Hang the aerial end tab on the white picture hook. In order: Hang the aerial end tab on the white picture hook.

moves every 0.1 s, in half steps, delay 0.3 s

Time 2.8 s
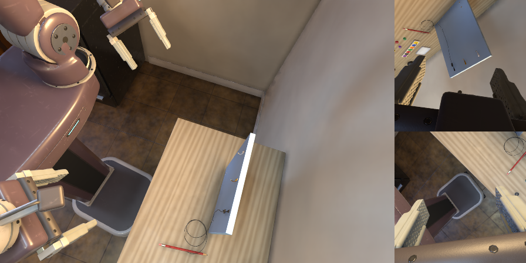C566 R453610261521592534558516420094e394508253 L480614351553571453585457530094e435511351

hold
R500504498 L500504498
R500514498e500516500 L500514498e500516500
R500528500e496532501 L500528500e497530496
R500540500e500540500 L500540500e500542500
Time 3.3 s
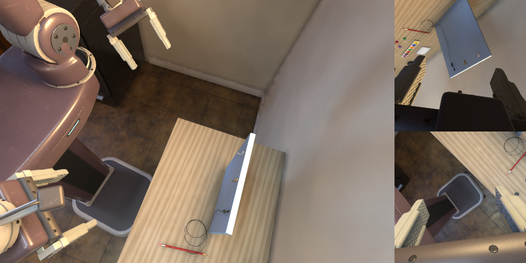C566 R453610261521592534558516420094e394508253 L480614351553571453585457530094e435511351

R500550498e510542498 L500550498e506544511
R500550498e508542499 L500548498e504544509
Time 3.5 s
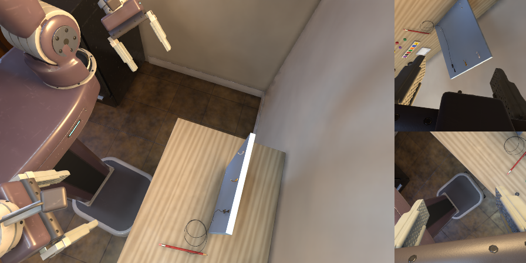C566 R453613261521592534558516420094e394509253 L480617351553571453585457530094e436513352

R500542500e500542500 L500540500e500542500
R500540500e498542500 L500540500e500542498
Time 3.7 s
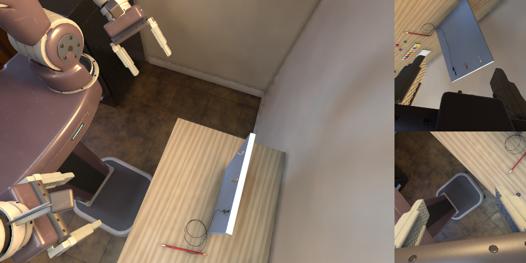C566 R453618261521592534558516420094e394513253 L480622351553571453585457530094e436517352

R498542498e500542500 L498542498e500542500
R498540498e500542500 L498540498e500542500
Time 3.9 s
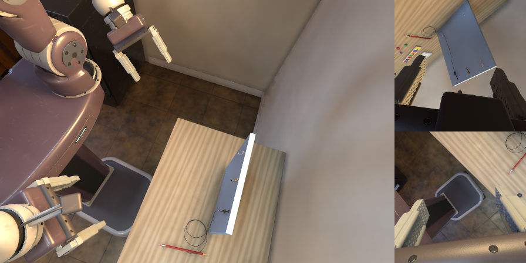C566 R453623261521592534558516420094e395518253 L480627351552571452585457530094e436522353

R500538498e498540500 L500538498e500540498
R500538498e498540500 L500538500e499540496
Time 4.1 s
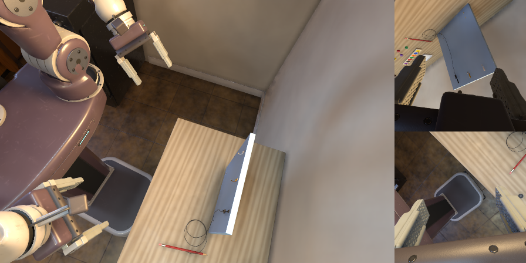C566 R453628261521592534558516420094e395523253 L480632351552571453585457530094e436527353

R500536500e496540501 L500536500e497540494
R500528500e490540502 L500528498e494536489
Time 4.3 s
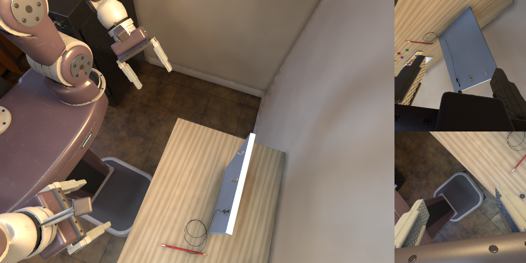C566 R453632261521592534558516420094e395528253 L479635351553571453585457530094e436532353

R500516498e490526502 L500516498e494522489
hold
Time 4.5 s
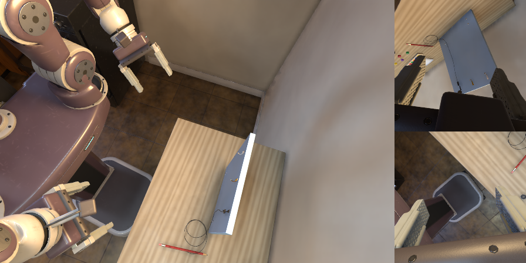C566 R453637261521592534558516420094e395532253 L480641351553571453585457530094e436536353

hold
hold
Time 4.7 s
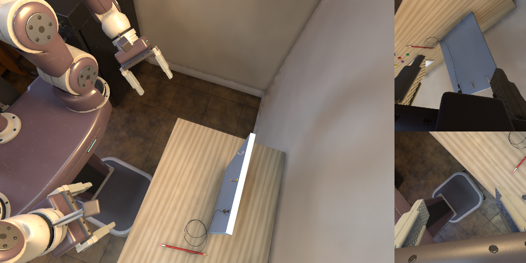C566 R453640261521592534558516420094e394537253 L480644351553571453585457531094e436540352

hold
hold
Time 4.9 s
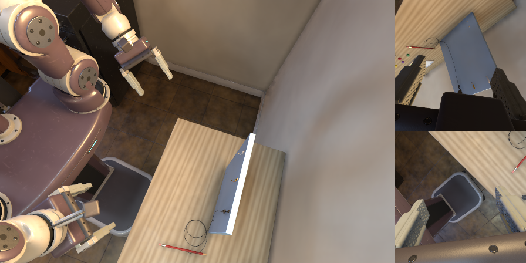C566 R453640261521592534558516420094e393538254 L480644351553571453585457530094e435541351

R500500498 L495502495501506504500
R499500496500502500500 L488504488501514508495
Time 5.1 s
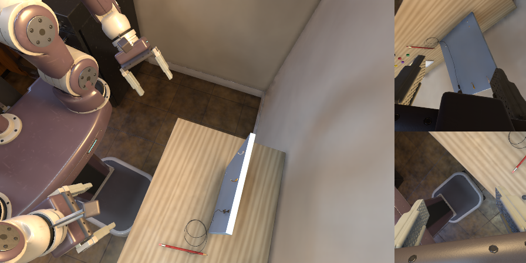C566 R453640261521592534558516420094e394538254 L480644351553571453585457530094e435541351

R501500494 L484510480504524513500
R501500492500504500500 L479518475508534521494
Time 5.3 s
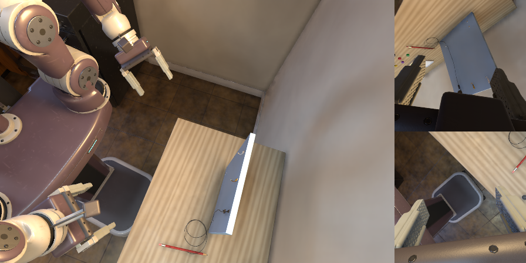C566 R453640261521592534558516420094e394538253 L480644351553571453585457530094e435541351

R500500488500506500500 L475524476513546526500
R501500486500506500500 L474526482519556529494
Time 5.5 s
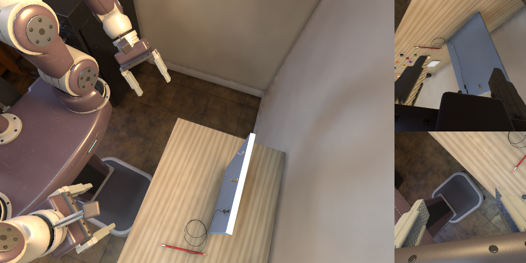C566 R453640261521592534557516420094e394538253 L478645349546573450589461523089e436541351

R501500484500506500500 L481524493529558527500
R501500484500506500500 L492522503534558522493
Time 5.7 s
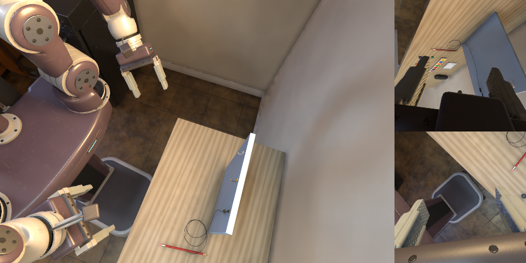C566 R453640260522592533556516419094e394538253 L475647346531579447595468508083e437541351

R499500484500506500500 L508518509539558515500
R499498484500508500500 L526514512542556507494
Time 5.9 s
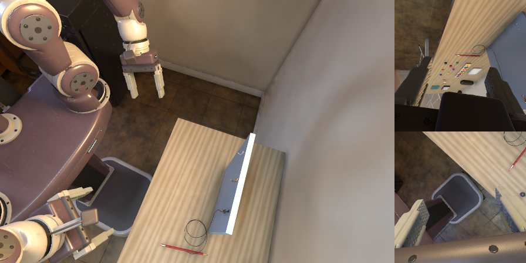C566 R453640258523592533554516417094e394538253 L473650345510586450597480484077e441541352

R499498482500508500500 L548506506542556498500
R499500482500506500500 L564500497541556491494
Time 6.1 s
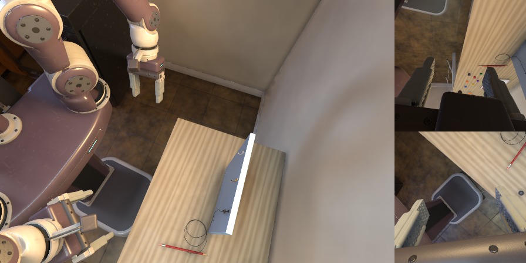C566 R453640257523592532552516416094e394538253 L473653346493592462592491461070e445541350

R499500484500506500500 L582494479537554481500
R499500484500508500500 L592490459532554474493
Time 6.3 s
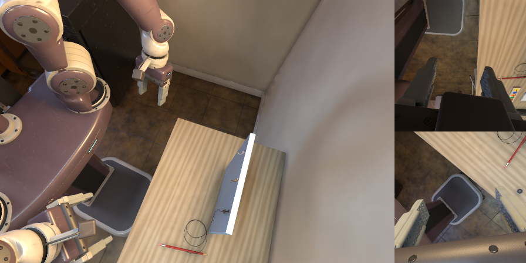C566 R453640255524592532549516415094e393538253 L477654347485597480581501441064e448541347

R497500484500508500500 L595484432527554469500
R497500484498506500500 L597478405520554464494
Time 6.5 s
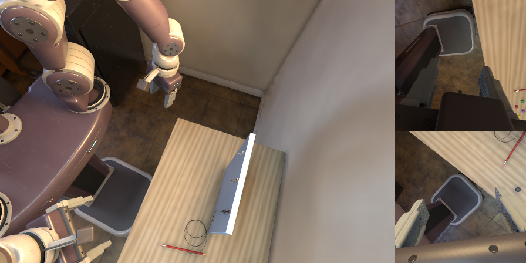C566 R453640253525592531548517414094e393538253 L483654346485599495570507429058e451541343

R497500484498506500500 L588470377511556459500
R497498484500506500500 L575466350505558459494
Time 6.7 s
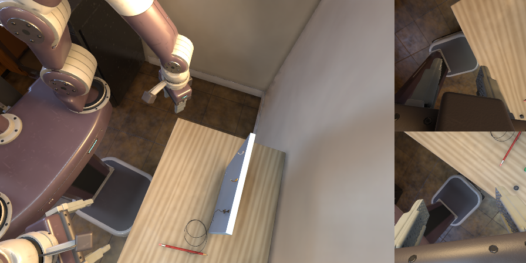C566 R453640251526592531544517412094e393538253 L496653340498599512550512414051e453542339

R497498484500506500500 L553464334497556462500
R498500486500506500500 L530462326492554465496
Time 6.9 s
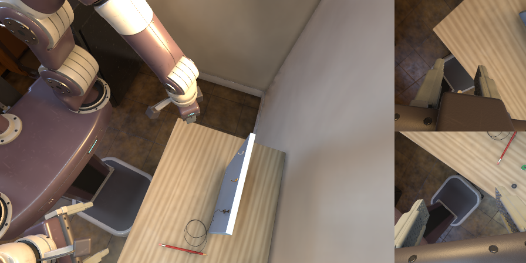C566 R453640250527592529542516411094e393538253 L507650328516597518533512406045e454542333

R496500489500506500500 L507464336489548472500
R496498491500506500500 L488468356486542478497
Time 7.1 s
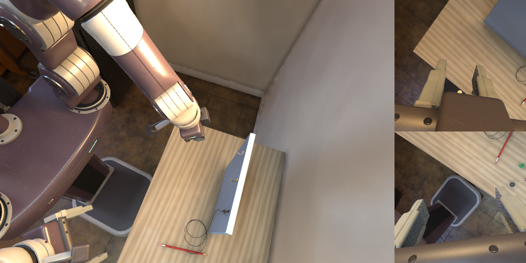C566 R453640248527592529540516410094e393538253 L515646310534593514513510401039e453543328

R497498494 L479472382487534482500
R497498496500502500500 L477478409490526488500
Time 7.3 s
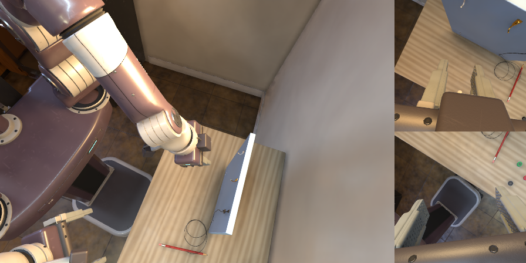C566 R453640246528592528538516409094e393538252 L517642290547588504495507400035e451544323

R498500498500502500500 L481486440491518494500
L488492468493512497500
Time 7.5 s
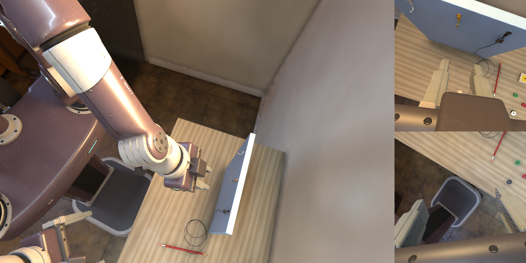C566 R452640245528592528536517408094e393538252 L515639275553584493481504402032e449545319

L496496489
R500498502 L498498498
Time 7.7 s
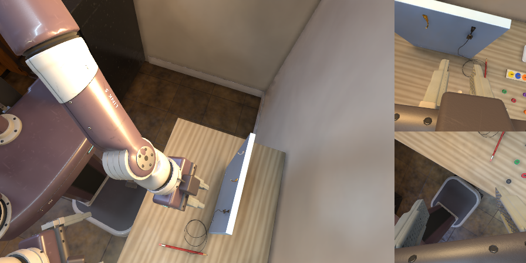C566 R452640245529592528536517408094e393538252 L513637267556582487474502404032e448545317

hold
R498498500
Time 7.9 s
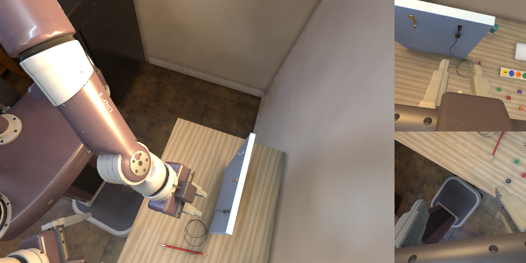C566 R452640244529592528535517408094e393538252 L511636262556581482469500405032e447546316

hold
hold
R498498502 L499498504
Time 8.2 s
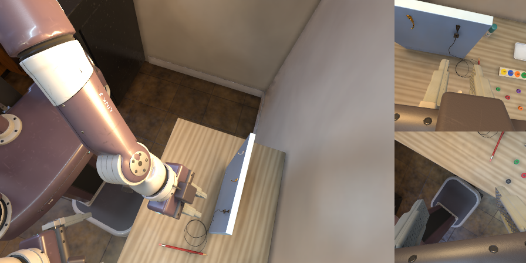C566 R452640244529592528535517408094e393538252 L511636262556581482469500405032e447546316

hold
R498498502
R498498502 L498498502
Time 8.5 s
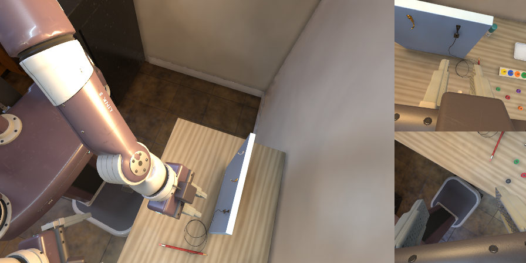C566 R452640244529592528535517408094e393538252 L511636262556581482469500405032e447546316

hold
hold
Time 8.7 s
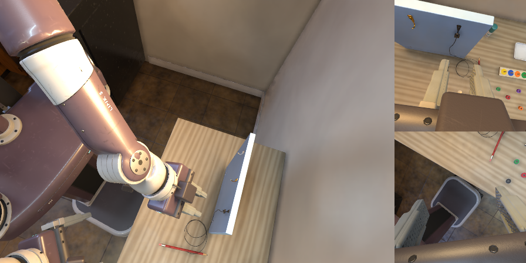C566 R452640244529592528535517408094e393538252 L511636263556581482469500405032e447545316

L506508501500500498497
L513520502499500496494
L522532500499500496500
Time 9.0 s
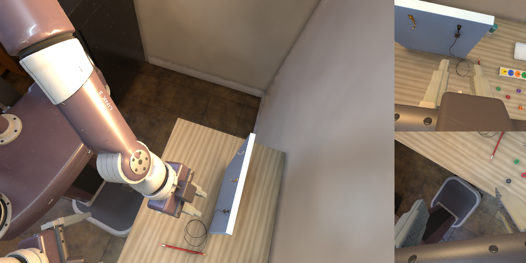C566 R452640244529592528535517408094e393538252 L511636263556581482469500405032e447545317

L532542498497500494497
L535544500497500494500
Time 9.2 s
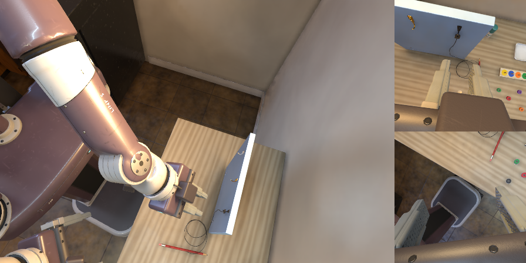C566 R452640245529592528535517408094e393538252 L512636263556581482469500405029e447546316

L534538498497500494500
L532530496
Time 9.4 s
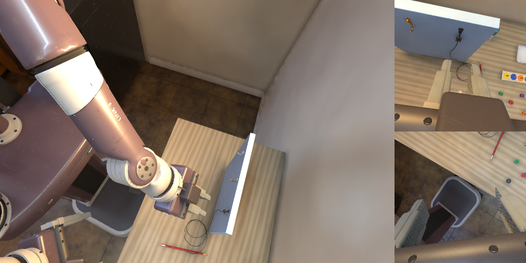C566 R452640245529592528535517408094e393538252 L515641262558580481469500405023e449548314

L528522495499500496497
L522516496499500496500
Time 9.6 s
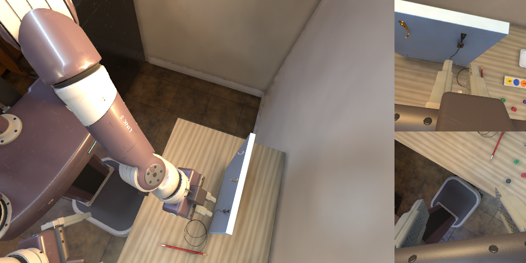C566 R452640244529592528535517408094e393538252 L519646262559578481469500405023e452552312

L518510497
L512504498
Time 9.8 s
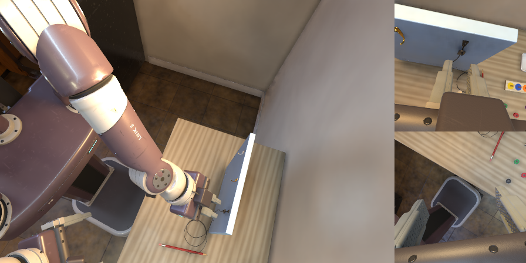C566 R452640244529592528535517408094e393538252 L523650261560578480469500405020e455556310

L506502499500500498500
hold
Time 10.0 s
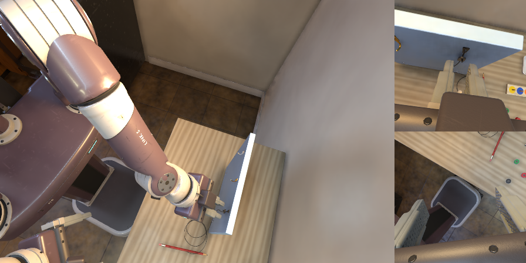C566 R452640244529592528535517408094e393538252 L525652261561577480469500405020e457558309

L500498502
hold
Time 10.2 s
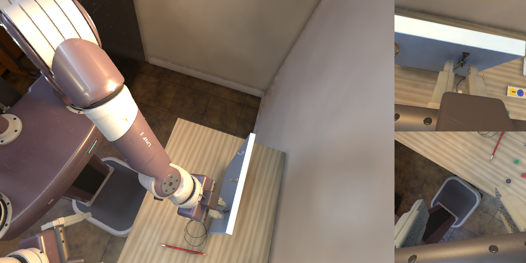C566 R452640244529592528535517408094e393538252 L527652260561577480469500405020e458559308

L498498502500500500493
hold
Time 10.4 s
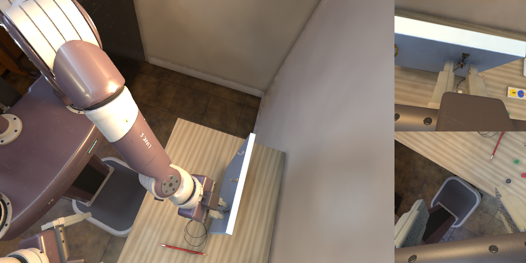C566 R452640244529592528535517408094e393538252 L527652260561577480469500405020e458559308

L498498500
L498498500500500500487
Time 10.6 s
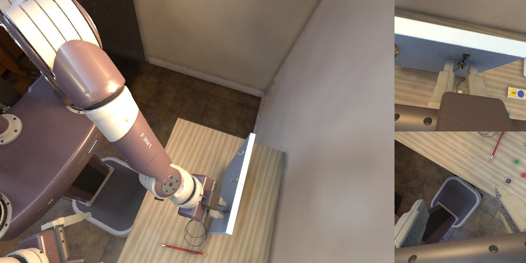C566 R452640244529592528535517408094e393538252 L527652260561577480469500405015e458559308

hold
hold
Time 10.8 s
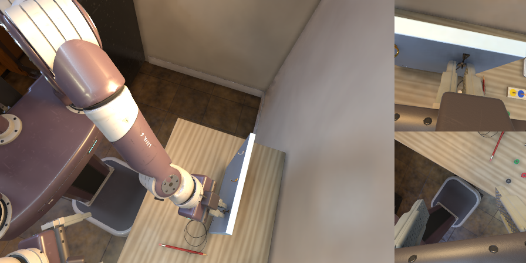C566 R452640244529592528535517408094e393538252 L527652260561577480469500405013e458559308

hold
L498498502501500504500
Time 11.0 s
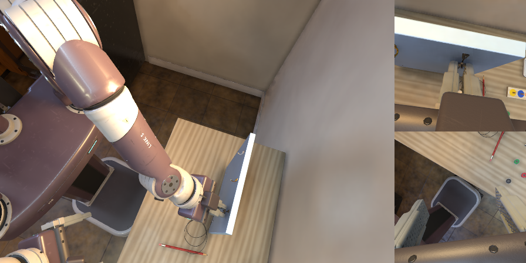C566 R452640244529592528535517408094e393538252 L527652260561577480469500405009e458559308

L496496503501500508500
L496498503502500512500
L496498503504500513500
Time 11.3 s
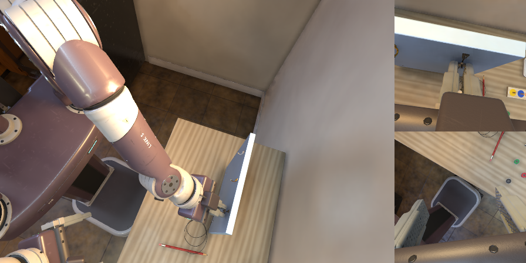C566 R452640244529592528535517408094e393538252 L527652260561577481469500405009e458559308

L497498505507500515500
L496498503505500517500
